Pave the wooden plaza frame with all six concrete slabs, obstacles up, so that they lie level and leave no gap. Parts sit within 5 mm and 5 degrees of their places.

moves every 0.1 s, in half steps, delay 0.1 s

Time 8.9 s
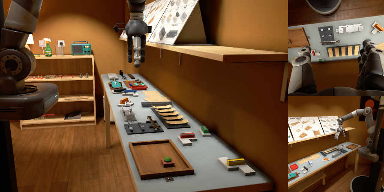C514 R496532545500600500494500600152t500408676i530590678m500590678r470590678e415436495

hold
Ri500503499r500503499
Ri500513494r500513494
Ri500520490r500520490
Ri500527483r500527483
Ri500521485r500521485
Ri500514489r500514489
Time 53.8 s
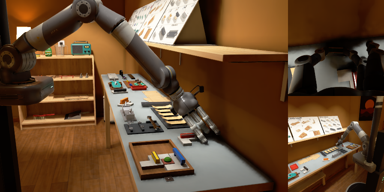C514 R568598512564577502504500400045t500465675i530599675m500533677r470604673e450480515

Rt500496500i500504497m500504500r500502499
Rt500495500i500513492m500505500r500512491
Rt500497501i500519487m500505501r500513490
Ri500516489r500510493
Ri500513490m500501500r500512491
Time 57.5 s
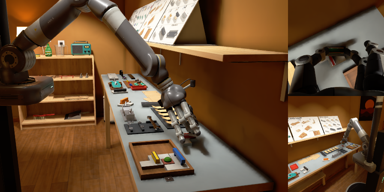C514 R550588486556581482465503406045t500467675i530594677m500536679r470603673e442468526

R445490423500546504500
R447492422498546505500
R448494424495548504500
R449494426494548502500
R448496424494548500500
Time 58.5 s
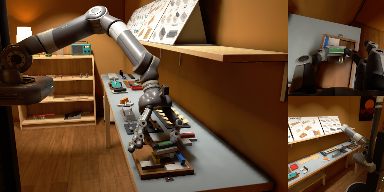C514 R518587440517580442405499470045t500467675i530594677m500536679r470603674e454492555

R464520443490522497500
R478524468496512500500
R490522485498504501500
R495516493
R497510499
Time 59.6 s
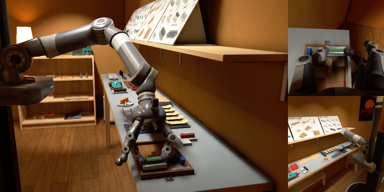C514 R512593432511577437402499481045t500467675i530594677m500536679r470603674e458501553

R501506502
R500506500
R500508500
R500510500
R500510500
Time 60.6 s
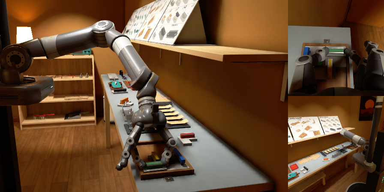C514 R513597432511577437402499482045t500467675i530594677m500536679r470603674e459504553

R498502501501500502500
hold
hold
R500498500t500514497m500474492r500503498
R500496500t500502500m500496499r500501500
Rt500499500m500501500
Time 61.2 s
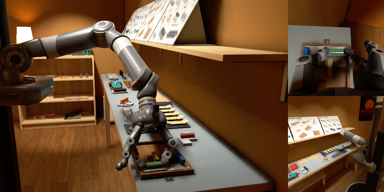C514 R512597432510577437402498482046t500467675i530594677m500536679r470602674e459504553

Rt500497500m500503500
Rt500496500m500504500r500500501
Rt500493500i500506497m500507500r500503498
Rt500490500i500517491m500507499r500513491
Ri500520489r500515489
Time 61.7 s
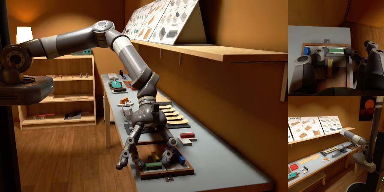C514 R512597432510577437402498482056t500461675i530597675m500541679r470604672e459504553

Ri500518488m500502499r500514490
Ri500512491r500511491
Ri500508493r500507494
Rt500499501i500510491r500503497
Rr500505496
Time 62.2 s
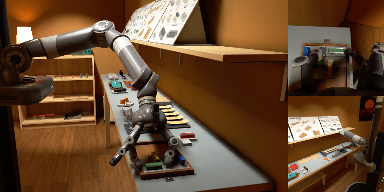C514 R512597432510577437402498482066t500455675i530618663m500544678r470620661e459504553

Ri500505496
Rt500504500i500504496m500496500
R500494500t500512500m500488500
R500486500t500512500i500502498m500488500
R503470503t500503499i500501499m500496499r500499500
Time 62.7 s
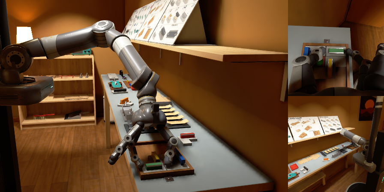C514 R512596432510577437402498482054t500460676i530624658m500537678r470625657e459503553

R506458509501496502500t500511497i500496503m500485496r500496503
R512458523504490505500t500503499i500500501m500496499r500500499
R518466538507482508500t500511498i500497503m500485497r500497503
R525474552512470513500t500499501i500503498m500504502r500502498
R526480561515460516500t500504500i500499501m500494500r500499502
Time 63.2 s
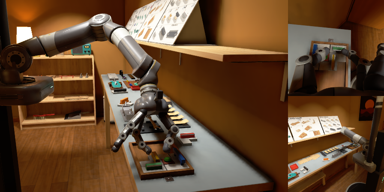C514 R516586439513580442405495471030t500470674i530622659m500523675r470622659e454491554

R527484562516456517500t500496502i500502498m500507503r500502498
R526488561515452516500t500497501m500505501
R526492561514450514500m500506501
R526492559513450512500
R525496557512450508500
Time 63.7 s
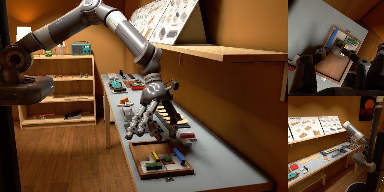C514 R524583456523589461429488431039t500468676i530624657m500530678r470624657e447474545

R525498557511450506500
R525500557510450504500
R528502558512448502500
R528506558511448500500
R528508560507448497500
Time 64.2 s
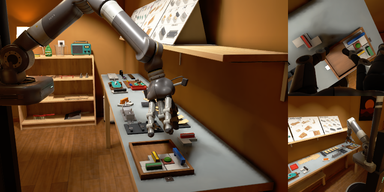C514 R531583473532593484471493405039t500467676i530625657m500530678r470624657e441466532

R530512563509450494500
R532516563508454493500
R531518555507462491500
R528520547505470491500
R519520531504482494500
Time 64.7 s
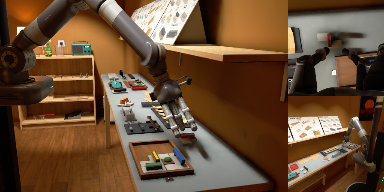C514 R540586490540591504513499401040t500467676i530625657m500530678r470624657e441466522

R513518516504492499500
R507514506
R503508501
R500502500
R500500500
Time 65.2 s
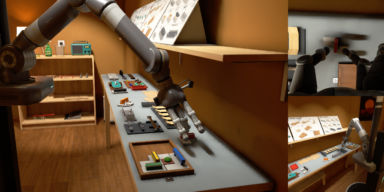C514 R543590493541591508520500402040t500467676i530625657m500530678r470624657e442468520

hold
hold
R503508501t500505500m500495500
R507518501
R514526503
R516530502499502498500t500504500m500495500
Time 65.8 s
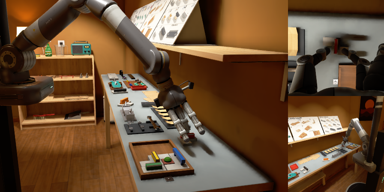C514 R544593494541591508520500402032t500471676i530625657m500526678r470624657e444471520

R514524503t500504500m500495500
R507518501t500504500m500495500
R504508500t500504500m500495500
R502504499t500504500m500495500
Rt500504500m500495500
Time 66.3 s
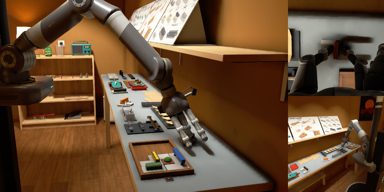C514 R547598494542591508519500402020t500476676i530625657m500519678r470624657e447474519

Rt500504500m500495500
Rt500504500m500501500
Rt500504501m500501500
Rt500504498i500498502m500490496r500499502
Rt500504498i500494505m500488496r500497503
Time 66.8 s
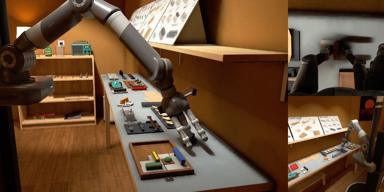C514 R547598494542590508519500402014t500481676i530625657m500518678r470624657e447474519

Rt500506497i500493506m500488496r500495505
Ri500493505m500489496r500493506
Rt500508497i500492506m500489496r500493506
Ri500492506m500488496r500494505
Rt500509497i500492505m500487495r500494505
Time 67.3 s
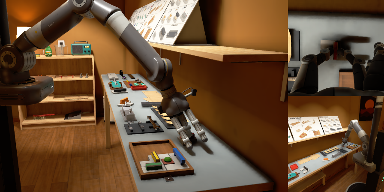C514 R547598494542590508519500402009t500481675i530614665m500514677r470617664e447474519

Rt500510496i500492505m500486494r500495504
Ri500492505r500495503
Ri500492505r500496503
Ri500492505
hold
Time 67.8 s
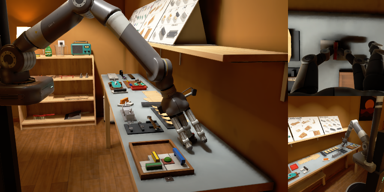C514 R547598494542590508519500402009t500481675i530603672m500513677r470607671e447474519

R500494500
R500488500
R495478498500502500500
R489470494501506502500
R478466489503516503500
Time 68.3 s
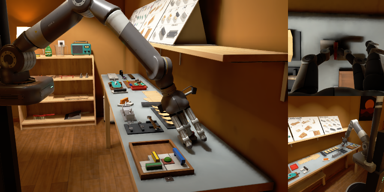C514 R546595494542591507517500402009t500481675i530598676m500513677r470608670e445471520

R468472485504528505500t500512495i500500499m500482492
R461476477503540507500t500515494m500478490
R458480476501548508500t500517493i500499500m500475488
R458484476499552507500t500519492i500497501m500472486
R458488476499554507500t500519491i500498501m500471485
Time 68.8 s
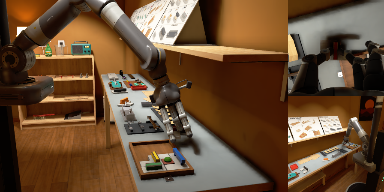C514 R536588488538593496483503402008t500482675i530597675m500513677r470608670e441466532

R459490478499554507500t500520491m500469484
R459492478496556506500m500468483
R459494478495556504500t500521490
R461494479495554504500
R461496477495554504500
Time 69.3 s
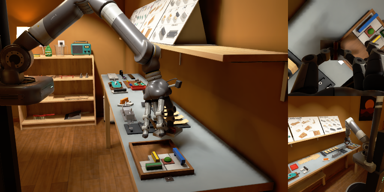C514 R525586481526594477435500424007t500482675i530595676m500513677r470608670e441469551

R460498475493554503500
R458502476492554501500
R458504476493552499500
R462508476492544497500i500499500m500467482
R466514479492534497500
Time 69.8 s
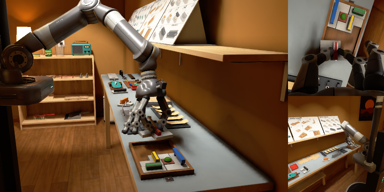C514 R514586475512592464408497461007t500482675i530595676m500513677r470608670e444478563

R477520486495520498500
R488522492497508499500
R494518496498504501500
R497510499
R500504500
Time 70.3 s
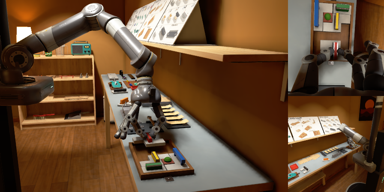C514 R508591471506591458402497479007t500482675i530594676m500513677r470608670e446485568

hold
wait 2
R498500501
R498502501
R498504501502502499500
R498506501
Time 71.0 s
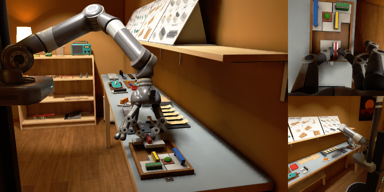C514 R508592471506591459402497479007t500482675i530594676m500513677r470608670e446485567

R500508500
R500508500
R500508500
R500510500
R500510500
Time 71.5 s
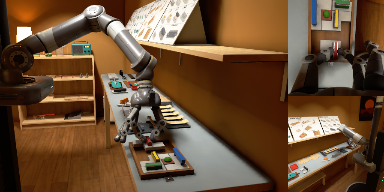C514 R508594471506591459402498480007t500482675i530594676m500513677r470608670e447487567

R500508500
R500506500
hold
R501502502
hold
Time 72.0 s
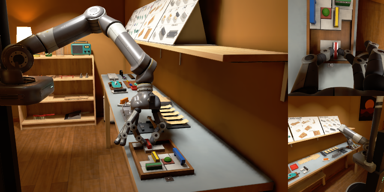C514 R508597471506591459402498480007t500482675i530594676m500513677r470608670e448488567

hold
hold
R497496499t500517492m500473486
Rt500507498m500489496
R500496500t500499500m500501500
Rt500498500m500502500
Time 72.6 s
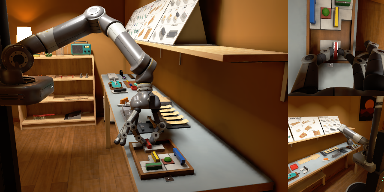C514 R508596471506591459402498480010t500481675i530594676m500514678r470608670e448487567

Rt500497500m500502500
Rt500497499m500502499
Rt500497500i500502499m500503500r500501499
Rt500499500i500504498m500504500r500502499
Rt500499500i500516491r500507495
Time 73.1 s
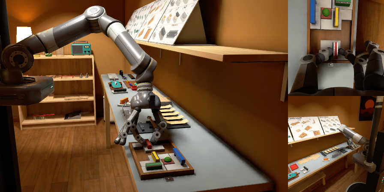C514 R508596471506591459402498480017t500478675i530596675m500519678r470607671e448487567

Ri500520489r500510492
Rt500495500i500517490m500505500r500507495
R500494500t500490501i500512492m500510501r500508493
R500486500i500510492r500509493
R499476503m500506500
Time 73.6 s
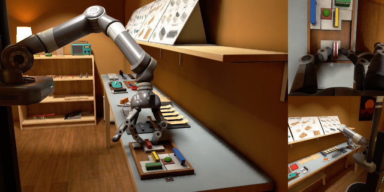C514 R508594471506591459402498480034t500471676i530620661m500528678r470620661e447487567

R499468507500498500500i500505496
R494472524499494503500r500502498
R487478544500490506500
R484478573502480510500
R480476594501472513500
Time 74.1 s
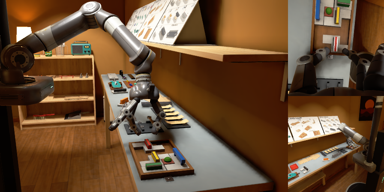C514 R506588479506591460404495473039t500468676i530625657m500530678r470624657e443482571

R477476604500466515500
R478480606501460519500
R476482602501458519500
R476484600501456519500
R477486600502454521500
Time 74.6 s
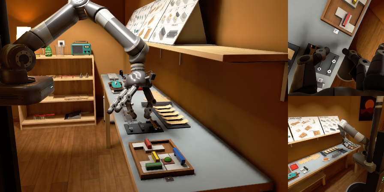C514 R499581511507593463425480437039t500468676i530625657m500530678r470625657e423470584

R480488596502454521500
R480490594502454521500
R479492593501452519500
R481494592503452518500
R481494592503450518500
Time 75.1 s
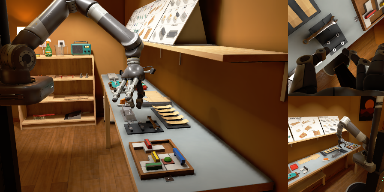C514 R494579537506594467466471411039t500468676i530625657m500530678r470625657e410462587

R480496590501450519500
R478498591501450519500
R481500592503450518500
R480500590504452516500
R481502592502450516500
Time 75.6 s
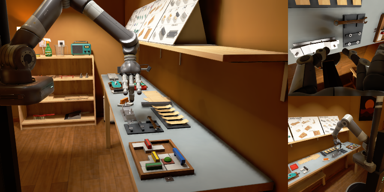C514 R488578563505596471517471406039t500468676i530625657m500530678r470625657e402457586

R479504593502450516500
R480506594504452516500
R480506594503452514500
R477508598503452514500
R476512602503454512500
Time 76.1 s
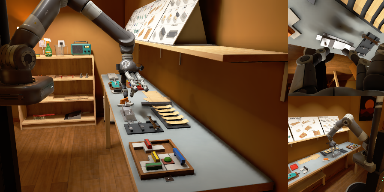C514 R483580587505597475559477423039t500468676i530625657m500530678r470625657e400457587

R477514604503456512500
R477516604503458512500
R476518602504462509500
R479518597503468507500
R482516578502478506500
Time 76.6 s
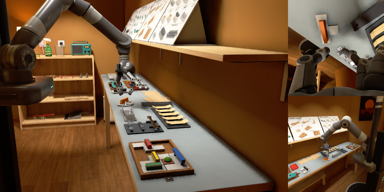C514 R476584619504597478588486455039t500468676i530625657m500530678r470625657e400463594

R487516555501486504500
R493516526503492501500
R499518509
R500514500
R502508499
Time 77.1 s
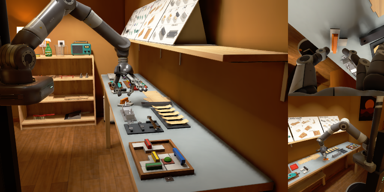C514 R474589627504598479591488461039t500468676i530625657m500530678r470625657e401467598

R500504500500500500500
hold
hold
R501498497
hold
hold
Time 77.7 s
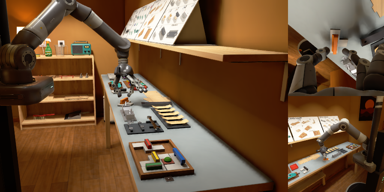C514 R474589627504598479591488461039t500468676i530625657m500530678r470625657e401467598

hold
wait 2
R500506500t500505500m500495500
R500516500
R499524498t500505500m500495500
R497526499t500505500m500495500
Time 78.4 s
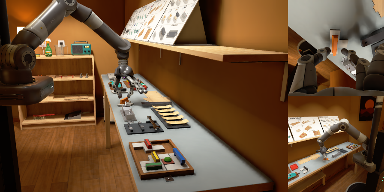C514 R474593626504598479591488461030t500472676i530625657m500526678r470625657e402468599

R498524501t500505500m500495500
R500518500t500505500m500495500
R500508500t500505500m500495500
R500502500t500505500m500495500
Rt500505500m500495500
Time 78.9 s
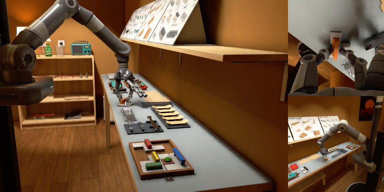C514 R474597627504598479591488461016t500479676i530625657m500518678r470625657e403470600

Rt500505500m500495500
Rt500505500m500495500
Rt500504499m500494498r500499501
Rt500512495i500497503m500481492r500494505
Rt500520490i500493506m500470483r500493506
Rt500522489i500491508m500466481r500492506
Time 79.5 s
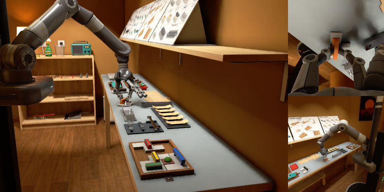C514 R474597627504598479591488461008t500483676i530623659m500514678r470622659e403470600

Rt500523489i500492506m500466481r500492506
Ri500492506r500492506
Ri500494504r500492505
Ri500498501r500492505
Rr500492505
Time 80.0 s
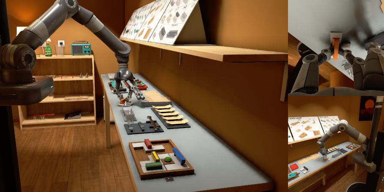C514 R474597627504598479591488461006t500484675i530607671m500514677r470609668e403470600

Ri500503498r500492505
Rr500492505
Ri500504497r500493504
hold
hold
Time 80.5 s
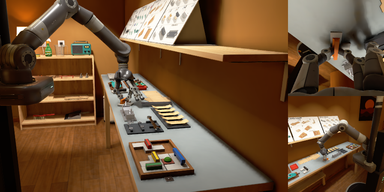C514 R474597627504598479591488461006t500484675i530604673m500514677r470598675e403470600

R500492500
R499482498
R500462494
R501444487
R505438464498498501500
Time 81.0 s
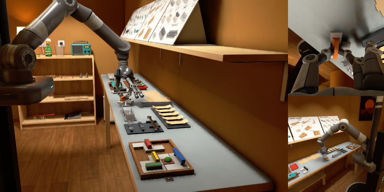C514 R474591626504598479591488461006t500484675i530602674m500514677r470597676e402468598

R511442437496498501500
R517454413496496500500
R519464397496492500500
R519472391494490500500
R519474387494490500500
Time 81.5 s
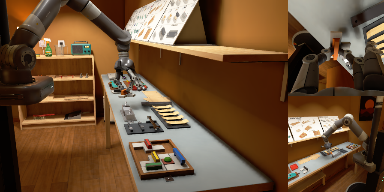C514 R479577601506597476594486468006t500484675i530602674m500514677r470597676e400454584

R518480385496490500500
R520484384498490501500
R520486384498488501500e504478457
R520490384498486501500
R518494385498486501500
